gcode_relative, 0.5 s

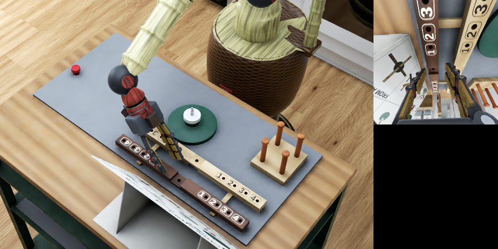R 721 172 951, -1 55 -83, -100 -1 0, 50. Camera 1472 869 2346, -49 -41 -77, -64 77 0

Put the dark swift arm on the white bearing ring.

G91 G1 X5.9 Y2.1 Z-2.1 A-0.2 B0.4 C0.4 S50.4
